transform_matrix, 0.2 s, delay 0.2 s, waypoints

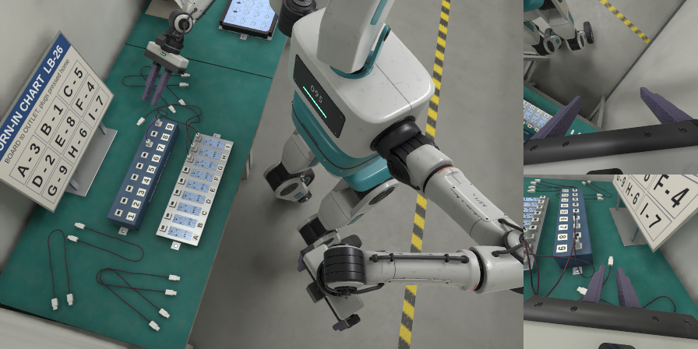R 459 -419 54, 69 34 -64, 44 -90 0, 25. L 363 376 259, 0 0 -100, 0 100 0, 128. Base. Camera 561 436 1183, -23 -36 -91, -87 50 2
right matrix: 0.578 0.443 0.685 0.459 0.285 -0.896 0.340 -0.419 0.765 -0.001 -0.645 0.054; gripper: 0.025
left matrix: -1.000 0.000 0.000 0.363 0.000 1.000 0.000 0.376 0.000 0.000 -1.000 0.259; gripper: 0.128
base: 0.000 0.000 0.000

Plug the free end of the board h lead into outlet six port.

right matrix: 0.579 0.444 0.684 0.476 0.286 -0.896 0.340 -0.410 0.763 -0.002 -0.646 0.053
base: 0.000 0.000 -0.001
